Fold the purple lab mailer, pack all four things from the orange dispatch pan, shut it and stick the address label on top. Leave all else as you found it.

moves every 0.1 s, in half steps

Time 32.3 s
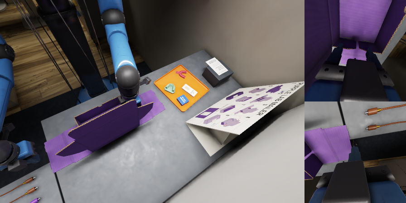C562 R399657265501600500415501447000e375597341 L488651318501600499448501585074e467597395

hold
R502502500
hold
hold
hold
R500540498500500502500
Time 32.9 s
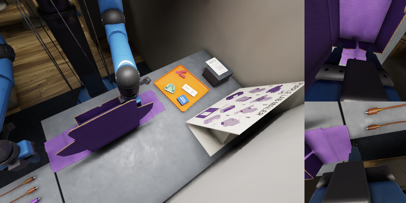C562 R400657265501600500415500447000e375597341 L488651318501600500448501585074e467597395

R500572498
R500564500
R502540500
R507520503
R511506506
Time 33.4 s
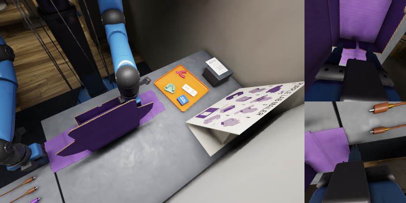C562 R400669265500600500415500447000e376597340 L488651318501600500448501585074e467597395

R511502506
R511500504
R509488502503498495500
R511472504510498488500
R518460507517500474500
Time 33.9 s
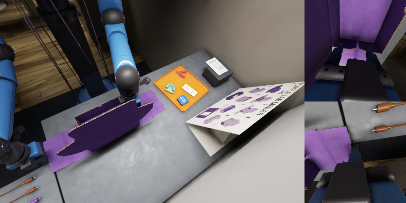C562 R401666266503600503416504446000e376597340 L488651318501600500448501585074e467597395

R525454512523500463500
R534456520527500458500
R544464526527500460500
R555490534517500474500
R562520537
